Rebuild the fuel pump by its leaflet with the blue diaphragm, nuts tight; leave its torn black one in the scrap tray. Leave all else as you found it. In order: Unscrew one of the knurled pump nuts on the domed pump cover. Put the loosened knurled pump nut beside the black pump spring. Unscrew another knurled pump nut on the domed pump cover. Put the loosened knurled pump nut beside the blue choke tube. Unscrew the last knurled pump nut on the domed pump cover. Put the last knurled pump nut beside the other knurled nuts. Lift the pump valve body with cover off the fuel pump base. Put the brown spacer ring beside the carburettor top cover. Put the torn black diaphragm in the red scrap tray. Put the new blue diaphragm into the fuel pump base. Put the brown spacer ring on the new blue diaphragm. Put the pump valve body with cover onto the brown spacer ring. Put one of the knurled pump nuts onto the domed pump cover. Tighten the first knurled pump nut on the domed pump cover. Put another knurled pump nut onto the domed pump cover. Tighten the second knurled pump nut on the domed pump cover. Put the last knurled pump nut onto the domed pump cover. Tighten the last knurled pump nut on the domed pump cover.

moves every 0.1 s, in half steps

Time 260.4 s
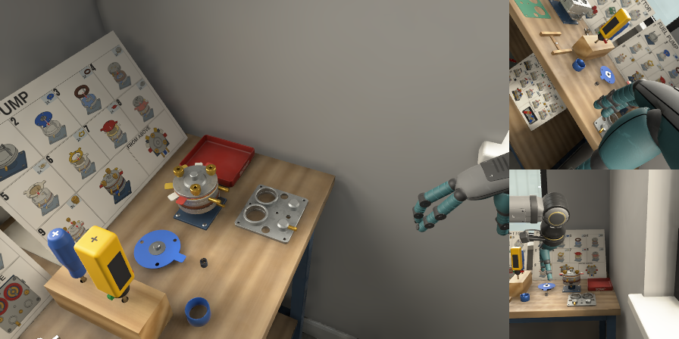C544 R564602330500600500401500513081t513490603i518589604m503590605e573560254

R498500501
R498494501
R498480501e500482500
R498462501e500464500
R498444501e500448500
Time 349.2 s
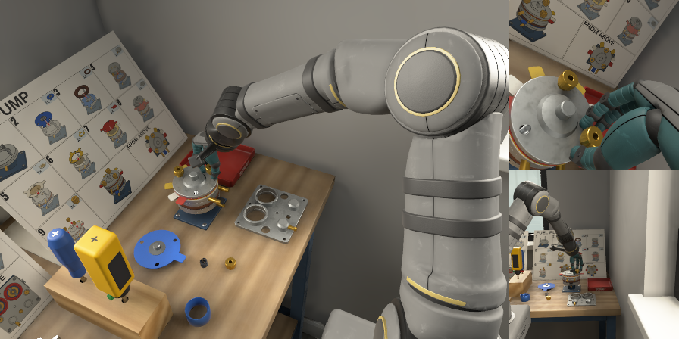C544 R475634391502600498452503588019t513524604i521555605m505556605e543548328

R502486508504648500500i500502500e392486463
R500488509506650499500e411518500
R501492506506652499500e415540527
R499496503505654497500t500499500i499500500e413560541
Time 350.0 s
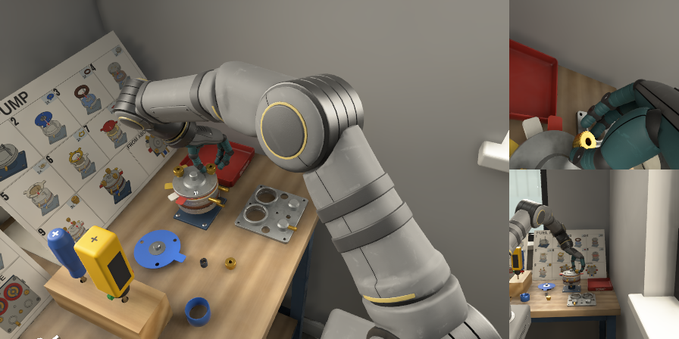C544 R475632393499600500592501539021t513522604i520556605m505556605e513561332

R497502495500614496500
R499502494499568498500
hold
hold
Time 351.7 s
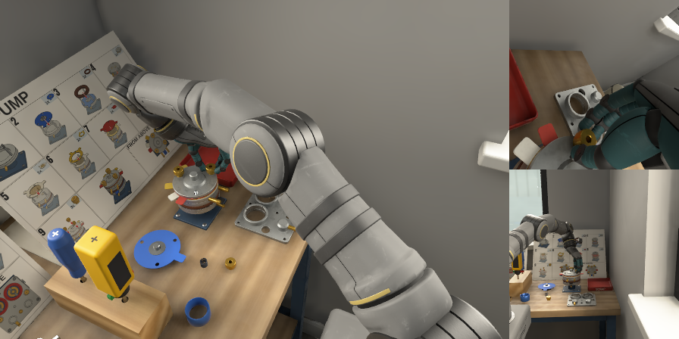C544 R475632393500600500600500500015t513525605i520552605m505552606e505575337

Ri500495500
Rt500506498i499499499m500497498
Rt501513497i499497499m499494498
R500500500500498500500i499497498m499494498
R500500500500466500500t501512497i499495498m500494498e519464493
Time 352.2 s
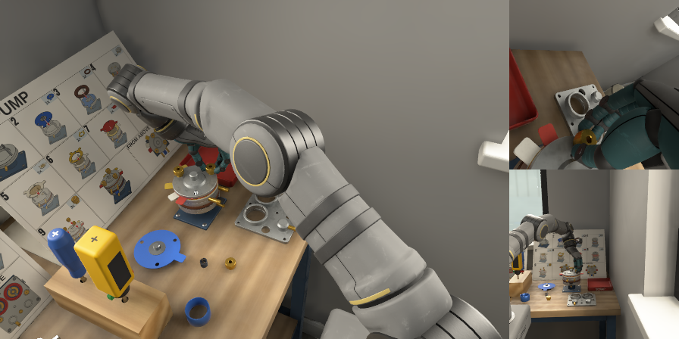C544 R475632393500600500600500501012t513526604i520550605m505552605e505575337

R502498499500426500500
R502498499500390500500
R502498499500372500500t500512496m499493497
R502498499500368500500t499514495e576402455
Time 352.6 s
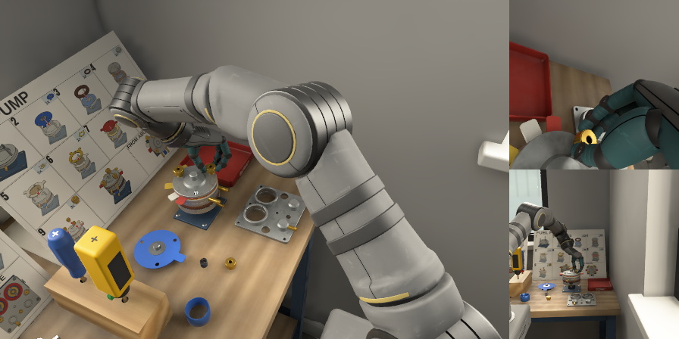C544 R475632393500600500588500548012t514526605i520549605m505551605e512561332

R502498499500366500500t499516495i499495498m499493497
R502498499500366500500i499494498m500493497
R502498499500364500500
R502498499499364503500
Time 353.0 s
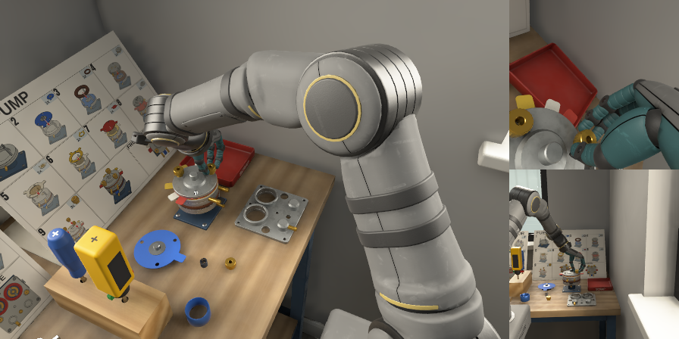C544 R475632393500600500532500595011t515526604i520549605m505550605e524549325

R504498498499366503500e579468480
R504500498499366503500
R502502499501366502500
R501502502501366502500
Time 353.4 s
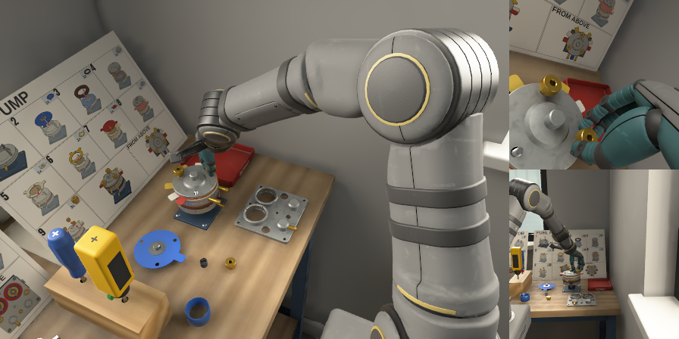C544 R475632392501600499459502591011t515528604i520551605m505552605e537545324

R502498504502366504500t497513495i499492497m500490496e661610605
R503494505501366506500
R503492507499366507500
R503492507499366507500t500514495i499495499
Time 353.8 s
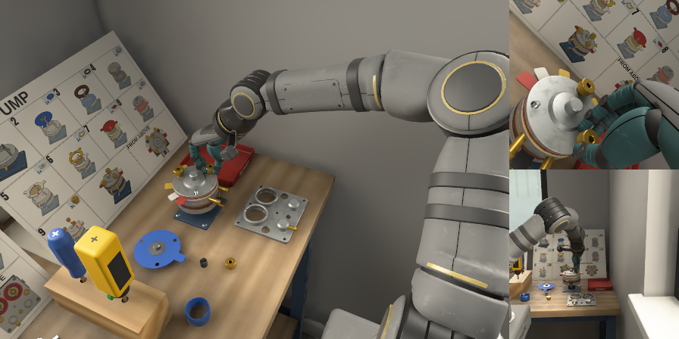C544 R475632392502600500408502539011t512527604i520549604m505552605e560564340

R503494505498366505500
R500496504497364504500
R500498504497364504500
R499500503497364504500
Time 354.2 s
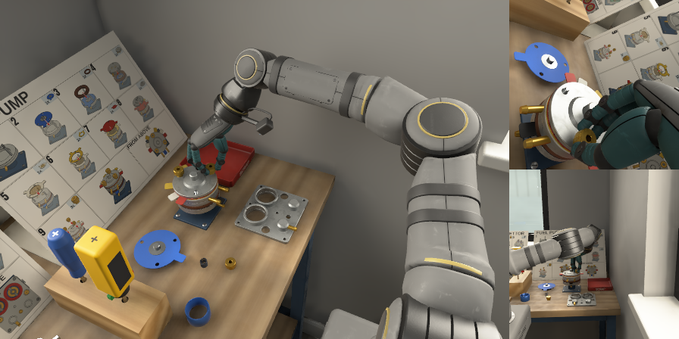C544 R475632392501600501406501465011t515527604i521550605m506552606e555584351

R499500503496368502500
R500500500498398501500
hold
R500498500498474501500t497514495i498492497
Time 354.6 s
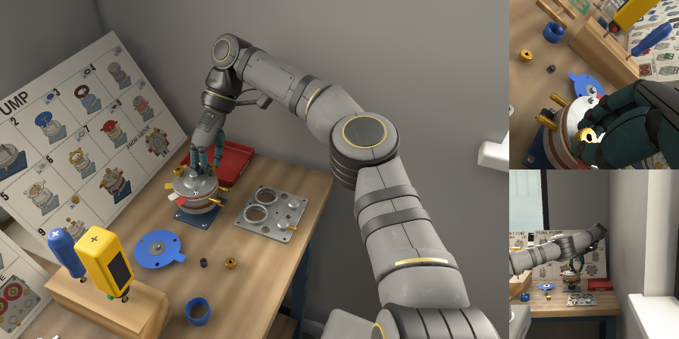C544 R475632393500600501443500418011t515528604i521550606m506552606e534590353

hold
hold
R498500501499500498500
hold
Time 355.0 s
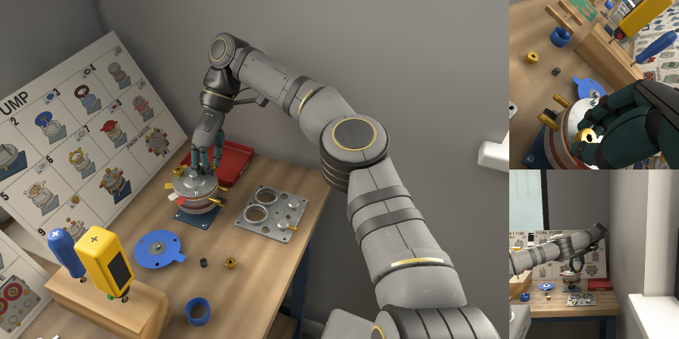C544 R475632393499600500446500416011t515528604i521550605m506552606e532591353

hold
R498498501500506500500t498508498i499496499m500494498
R498498501498514501500t500501500i500499500m500499500
R498498501498546501500t500499500i500501500m500501500e571496506
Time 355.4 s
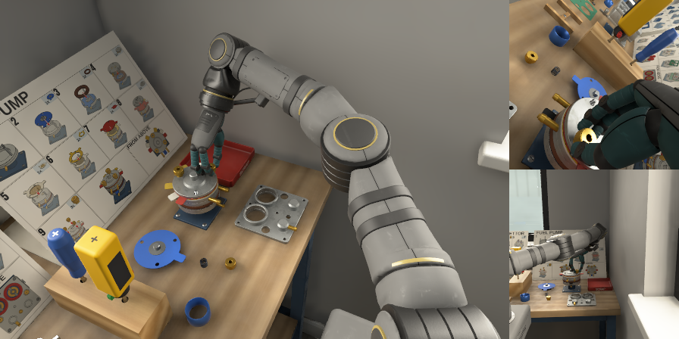C544 R475632393500600501444501417012t515526605i521550606m506552606e533590353

R500498500497582499500t500499500i500501500m500502500
R500498500499616498500t499499499i500502499m500502499
R500498500498636501500t500498500i500502500m500503500e648450471
R500498500498646501500t500497500i499503500m500503500
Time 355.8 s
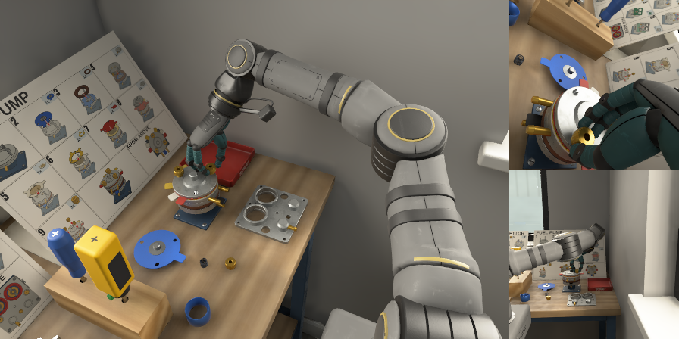C544 R475632393502600501410502456017t515525604i522553605m506555606e552586352

R501498497497650504500t500498500i499502500
R501500497499652503500i499502500
R500504496499652503500t499500500e464330406
R501508497499648503500t498500500
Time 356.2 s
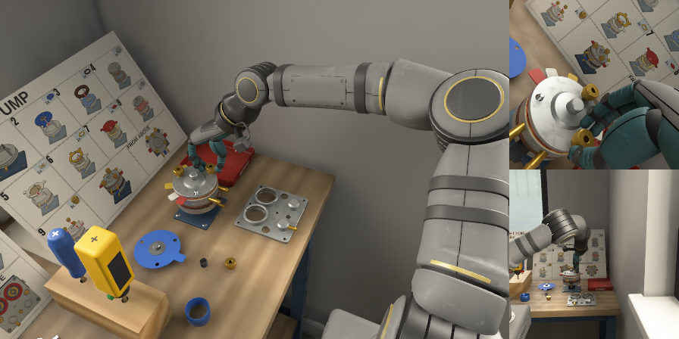C544 R475632392503600500407502537021t515523604i520556606m506557606e560565340

R502504499499646503500m499500499
R502496504502644504500
R501486506504646503500e363444421
R502486508505648502500e392486460
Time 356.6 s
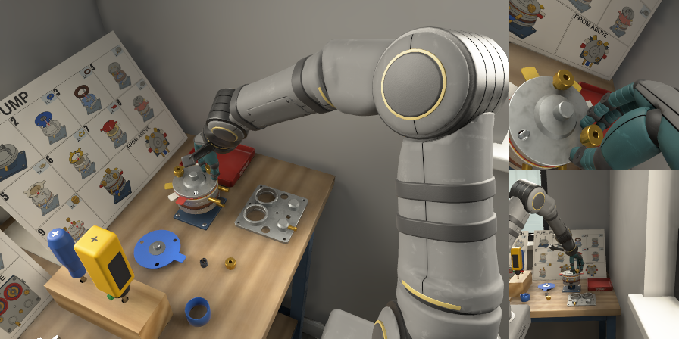C544 R475633391501600497461503592021t513523604i520555605m505557605e537546324

R500488509506652499500i500501500m500499500e411518498
R501492506505652497500e414540523
R499496503505652496500e412560540
R498498501503652496500
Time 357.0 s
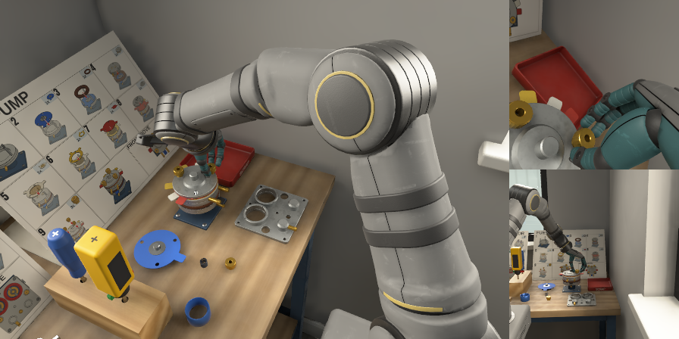C544 R475632393499600499541502591021t513523604i520556605m505556605e523550326

R500500500503652496500
R499500498501652497500
R499500498500650496500
R498500496500614496500
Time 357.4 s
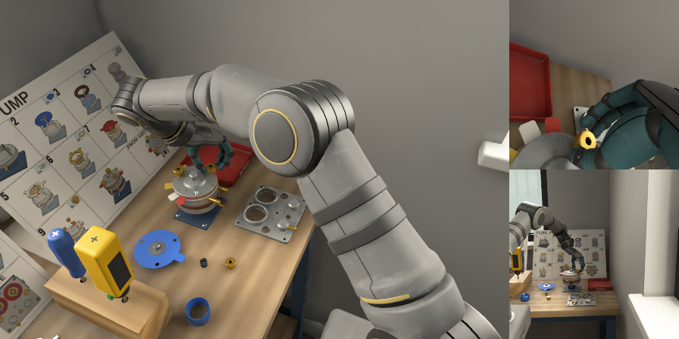C544 R475631393499600500595501530021t513522604i520556605m505556605e509566334

hold
R500500496499528498500
hold
hold
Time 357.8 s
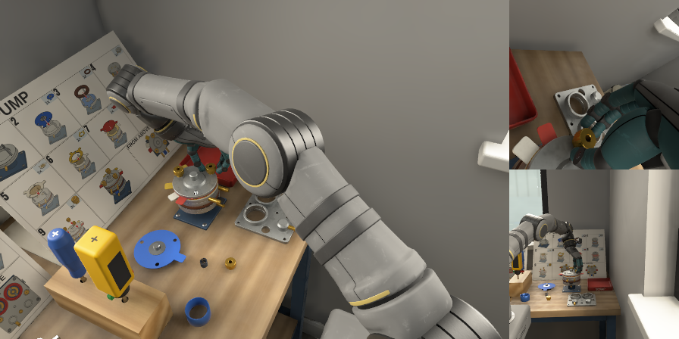C544 R475632392500600500600500501021t513522604i520556605m505556605e505575336

hold
Rt500504500i500495500m500496500
Rt500505500
Ri500494500m500495500
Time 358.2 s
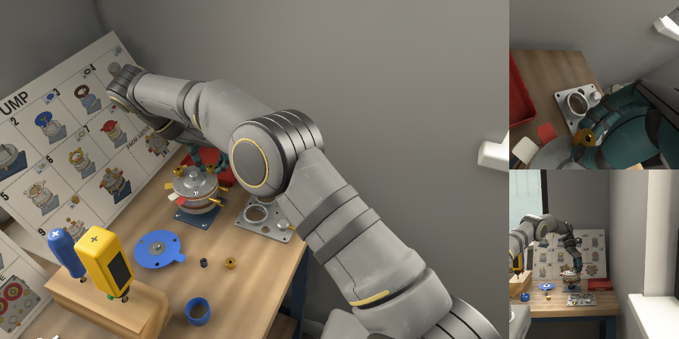C544 R475632392500600500600500500015t513525605i520552606m505553605e505575336

Rt500499500i500494500m500495500
Ri500497500m500495500
Rt500506499i499497499m500499499
Rt501514497i498496498m500498498
Rt502519494i498493497m500495497
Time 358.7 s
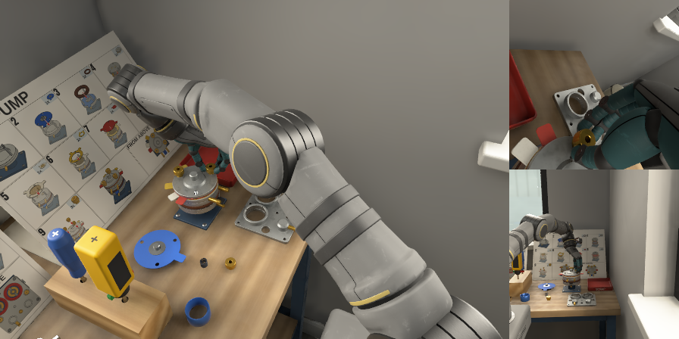C544 R475632393500600500600500500013t513525605i520550606m505551605e505575336

R500500500500484500500m500494497
R501498502500446500500t502517494i499491497m500492497e529444486
R503498501501408502500
R503498501501380502500
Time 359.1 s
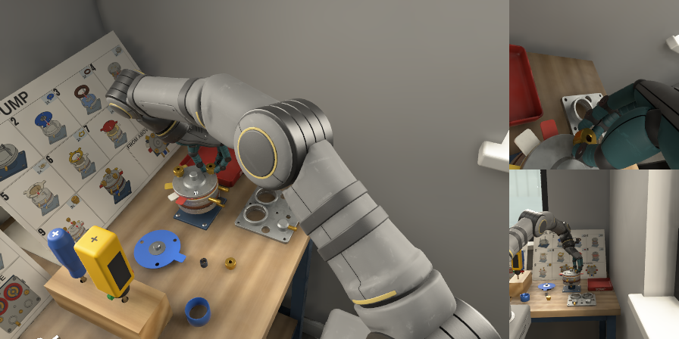C544 R475632393500600500597500522011t513526604i520550605m506551605e508568335

R500498500501368502500e574396456
R500498500500366500500
R500498500500364500500
R500498500500364500500
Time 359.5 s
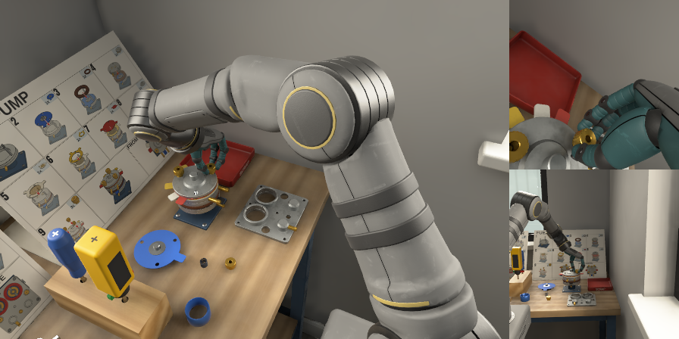C544 R475632393500600500557500582011t513526605i521549605m506550605e520553327

R500498500500364500500
R500498500498366501500e576460473
R500500500499366503500
R499500498499366503500
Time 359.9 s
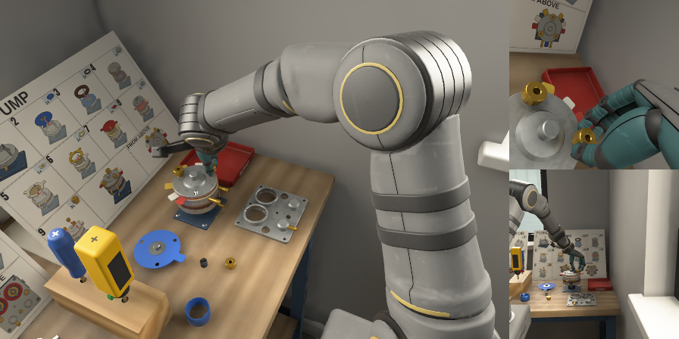C544 R475632393501600499486501599011t513526604i521550606m506550605e531545322

R499502498499364503500e625536558
R497500499502364504500
R498496501501366506500
R499494503501366506500
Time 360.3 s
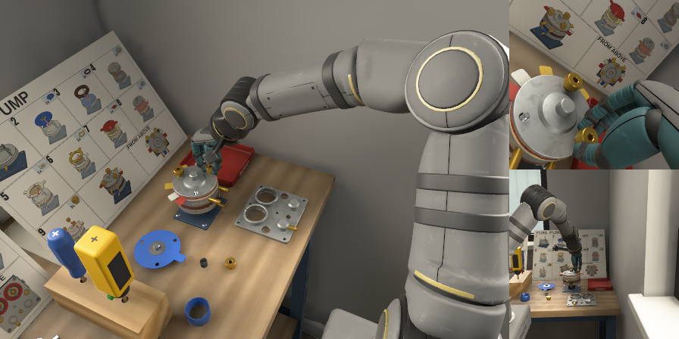C544 R475632392503600499422502563011t512528604i521550606m506552605e552554333

R499494503499366507500
R501496502498364505500
R501496502498364505500
R500498500497364504500e421608558
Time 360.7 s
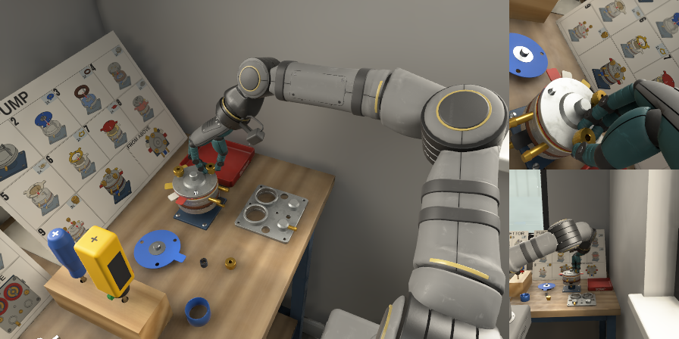C544 R475632393501600501400502493011t513527604i521550606m506551605e560578347

R500500500497364504500
R500500500498364501500
R501500497498380501500
R501500497497418499500
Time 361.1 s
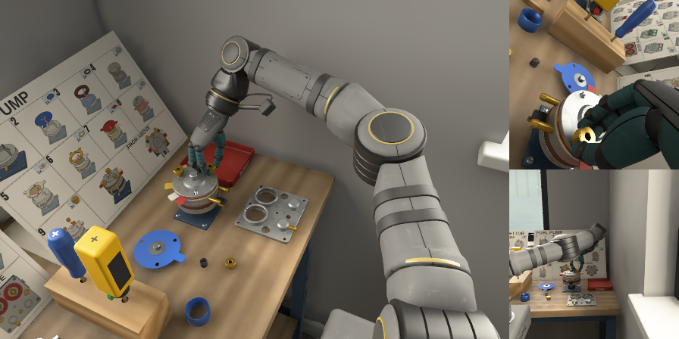C544 R475632393500600501431501428011t514527604i521551606m506551605e540589353

R501500497497458499500
hold
hold
hold
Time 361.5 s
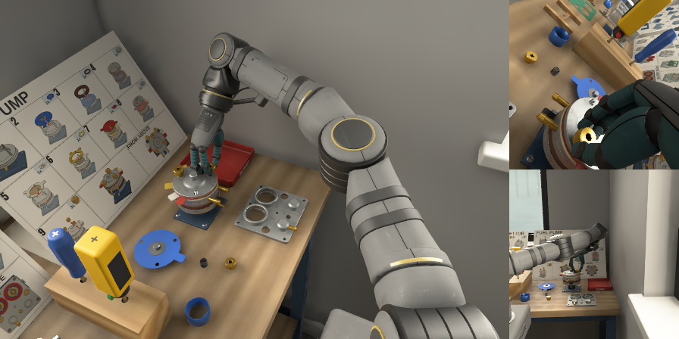C544 R475632393500600500445500416011t514527604i521551606m506551605e531591353

R502498499500504500500t500513496i498491497m499493497
R500498500500514500500t500506499i499496499m500497499
R500498500500546500500t500499500i500501500m500501500
R500498500500580500500e616482502
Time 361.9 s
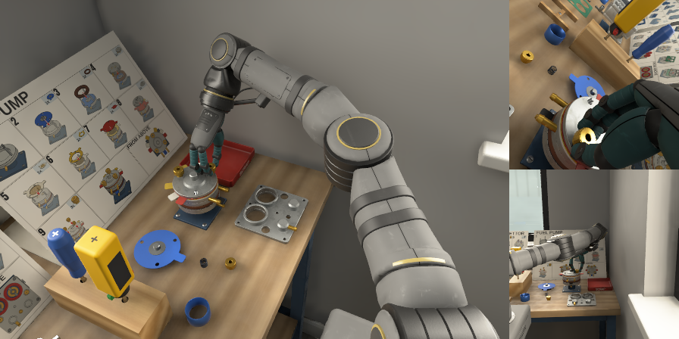C544 R475632393500600500439500421013t513526605i521551606m506551606e535590353

R502498499500614500500t500499500i500502500m500502500
R500496500500634500500t501498500i500502500m500502500
R499496498498646501500t501496500i500504500m500503500
R499496498499650503500e585392437
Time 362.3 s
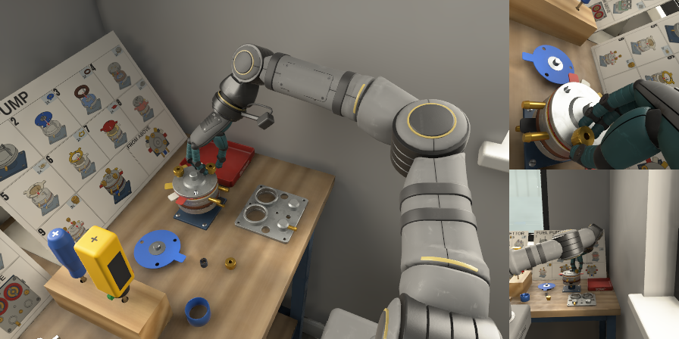C544 R475631393502600501403502476018t514524605i521555606m506554606e557582350

R500500496499650503500t500499500i500503500m500502500
R500504496499650503500t499500500i499501500
R500506496501648502500
R502504499501646502500
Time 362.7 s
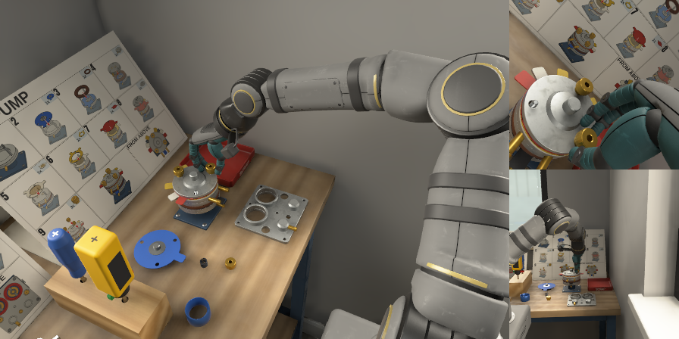C544 R475633392502600499417503556022t514522605i520556606m506556606e555558336

R501496502503644501500e342396391
R501486506505644502500i500500499
R499486507507646501500
R499488507506648499500
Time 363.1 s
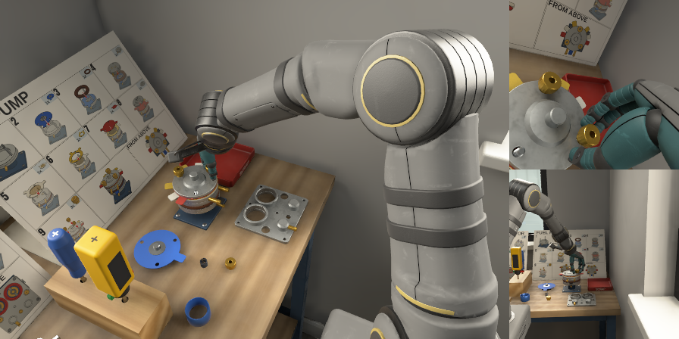C544 R475633392500600497482503598021t513522605i520556605m506556606e532545323

R499492503505650497500e416540524
R499496503505650496500e416560542
R498498501503652496500i500500501
R499498498502650495500
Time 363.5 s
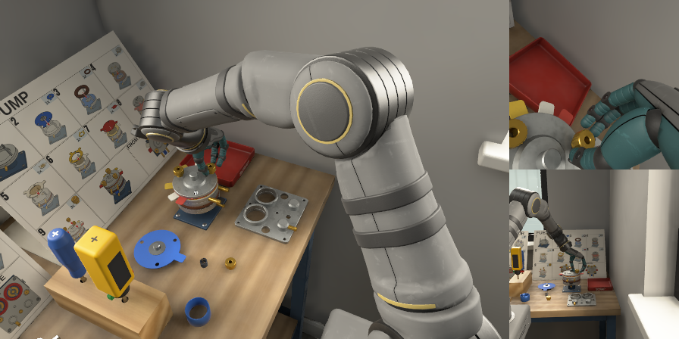C544 R475631393499600499560501580022t513522605i520556605m506556606e519553328

R498500496500650496500
R498500496500646496500t500501500
R497502495498612496500
R497500495499566498500
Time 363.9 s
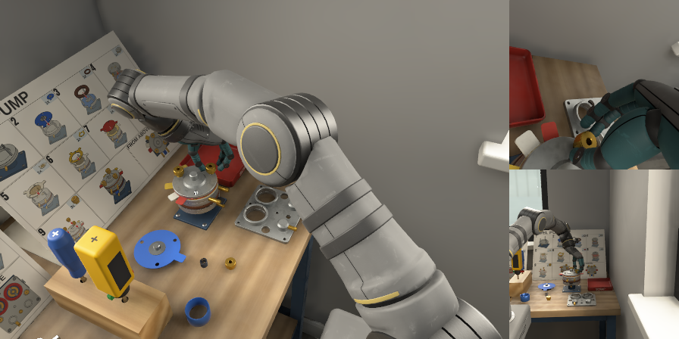C544 R475631393499600500599500513021t513522605i520556606m506556606e507570335

R499500494499528498500
hold
hold
hold
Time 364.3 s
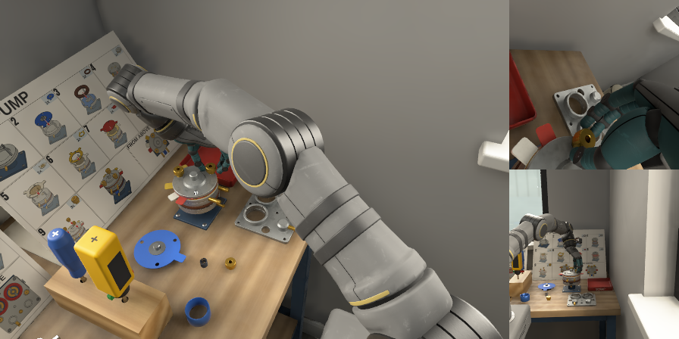C544 R475632392500600500600500500021t513522605i520556606m506556606e505574336

Rt500505500i500494500m500495500
Rt500506500m500494500
Rt500503500i500493500m500494500
Rt500500499i500494499m500494499
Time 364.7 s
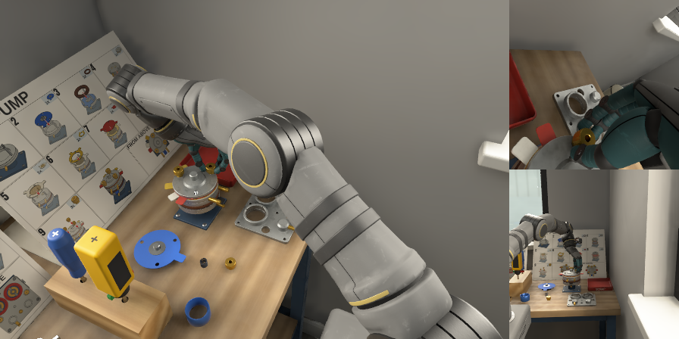C544 R475631392500600500600500500014t513524605i521550606m506551606e505574336

Rt500507498i499496498m499497498
Rt501514496i498494497m499495497
Rt502520494i498493497m499494497
Ri498492497m500493497
R500498500500488500500i498491497
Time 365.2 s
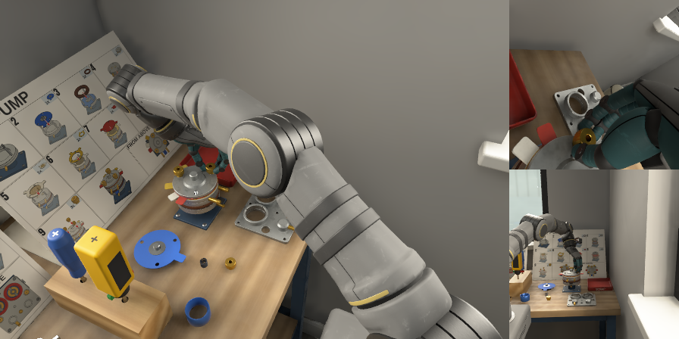C544 R475632392500600500600500500012t513526605i520550605m505550605e505574336

R501498502500460500500t501518494e523460491
R501498502501432502500
R501498502501412502500
R500498500500404500500
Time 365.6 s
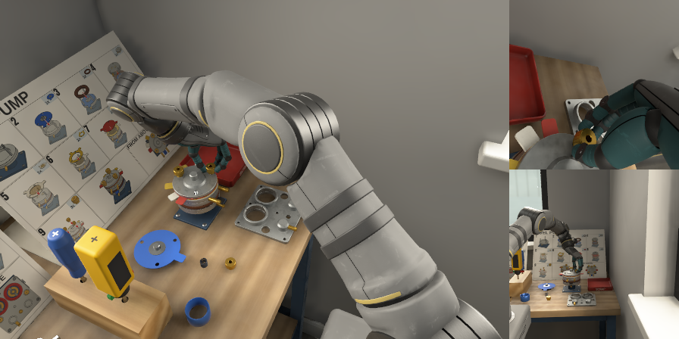C544 R475632393500600500596500529012t513526605i520550605m506550605e509566334

R500498500500402500500
R500498500500402500500
R500498500500402500500e560438467
R500498500500402500500
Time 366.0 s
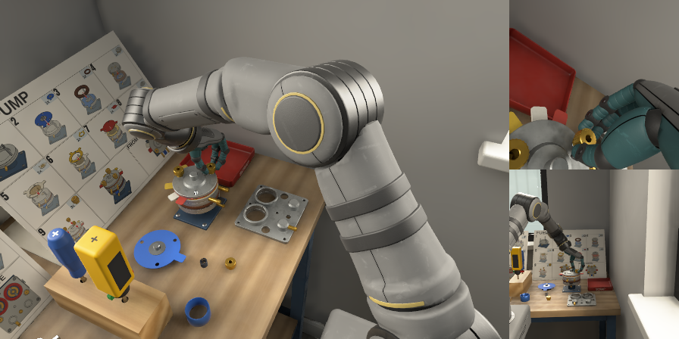C544 R475632393500600500566500575012t513526605i520550605m506550605e517554328

R500498500498402501500
R500498500499402503500
R500498500499402503500
R500498500501402502500
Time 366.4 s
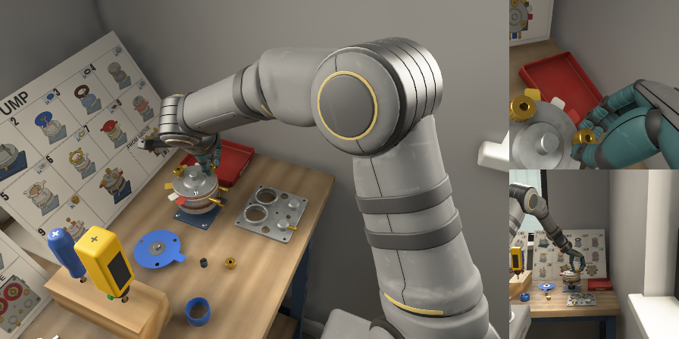C544 R475632393500600500517500599012t513526605i520550605m506550605e526547323

R500498500501402502500
R500498500498402501500
R500500500498402501500e575506526
R498500501499402503500
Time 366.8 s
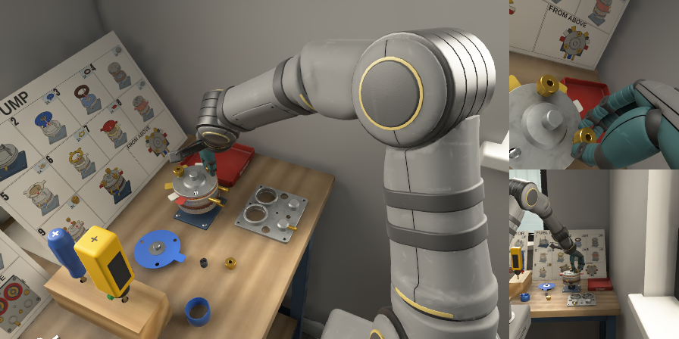C544 R475632392501600499463501593012t513527605i520551606m506551605e535545322

R498500501499404503500
R498498501500404504500
R499496503500402504500e624608589
R499494503500402504500
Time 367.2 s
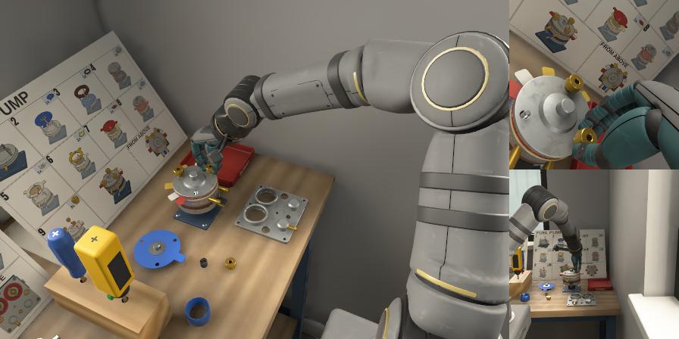C544 R475632392502600500420501560011t513527604i520551606m506551605e553554334

R501496502498402505500
R501496502497402504500
R501498502499402503500
R500500500498400501500
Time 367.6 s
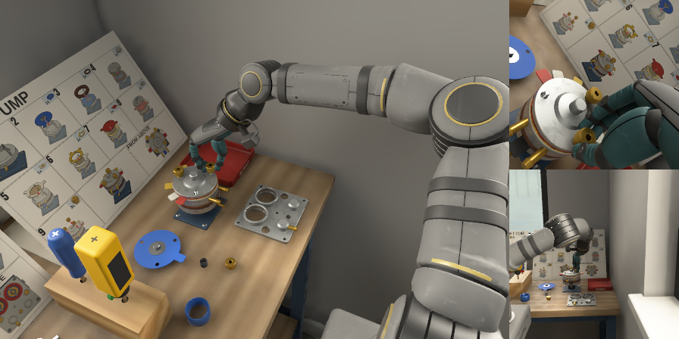C544 R475631393500600500400500510012t513527604i520551606m506551605e562574345

R500502500498400501500e446586546
R497502499498400501500
R500502500500402500500
R499502498500402500500
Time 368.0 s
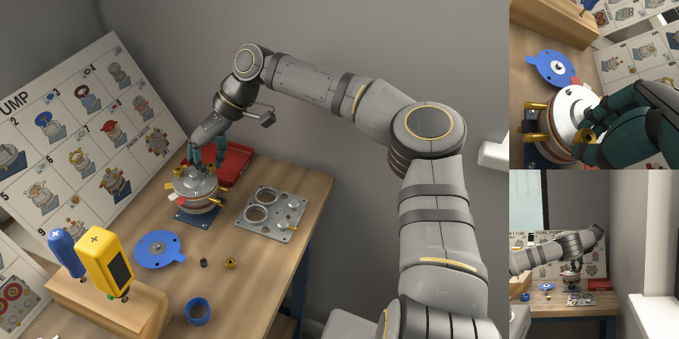C544 R475631393500600500410500456012t513527604i520551606m506551605e552586352

R500502500500402500500
R499500498500412500500
R499498498500440500500
R499492498500472500500
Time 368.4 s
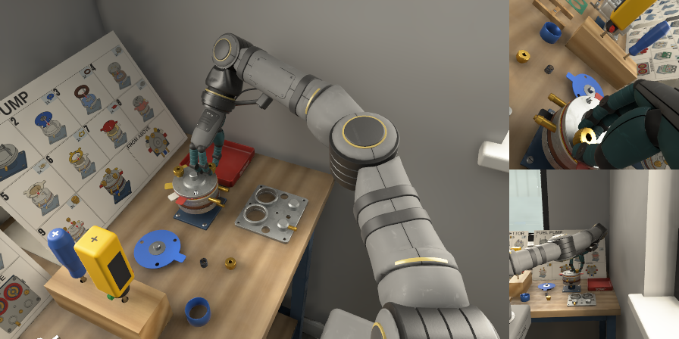C544 R475631393499600500442499419012t513527604i520551606m506551605e533590353

R502488499502496499500
R500484500502510499500
R500478500500524500500
R500478500499530498500
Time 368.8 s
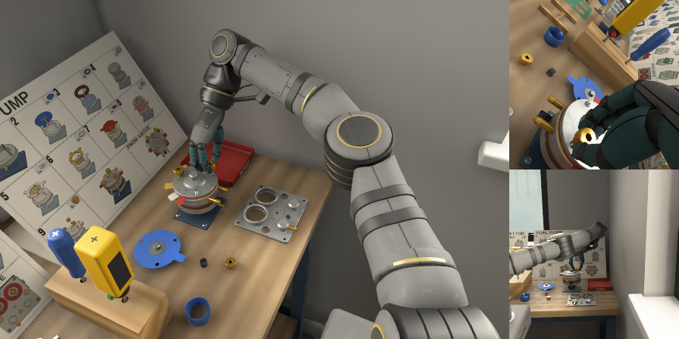C544 R475629393500600500441500419012t513527604i520551606m506551605e534589353

hold
R499492498500512500500
hold
hold
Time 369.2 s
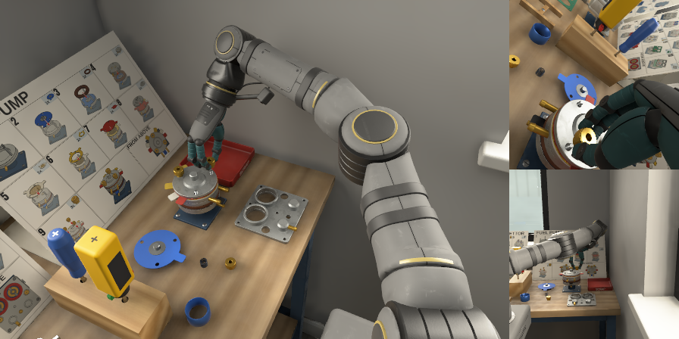C544 R475628392500600500433500426012t513527604i520551606m506551605e538587353

hold
R510492466500508500500e559492498
R522488430500516500500e610478490
R534488395500522500500e646468477
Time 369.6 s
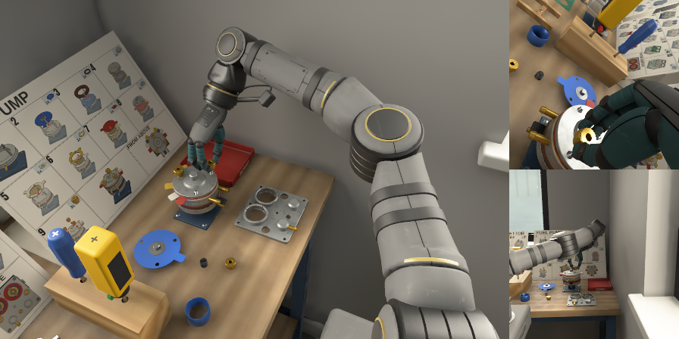C544 R476627389500600500431500428012t513527604i520551606m506551605e545586353

R539494377500526500500e645466464
R538504371498526501500
R537512369498526501500
R536524372498526501500
